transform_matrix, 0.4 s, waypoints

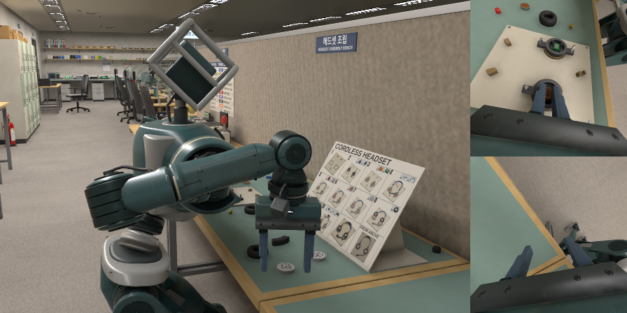R 117 -500 170, 0 0 -100, -94 35 1, 66. L 283 482 32, 1 -71 -70, -100 -2 0, 13. Base. Camera -191 -1155 517, 30 93 -21, 95 -31 0
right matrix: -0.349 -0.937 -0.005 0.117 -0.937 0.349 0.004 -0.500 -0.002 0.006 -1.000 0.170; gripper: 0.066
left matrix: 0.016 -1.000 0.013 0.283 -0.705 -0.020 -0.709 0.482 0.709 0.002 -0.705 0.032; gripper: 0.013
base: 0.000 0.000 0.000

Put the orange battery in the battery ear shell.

left matrix: 0.016 -1.000 0.013 0.284 -0.705 -0.020 -0.709 0.482 0.709 0.002 -0.705 0.032; gripper: 0.028
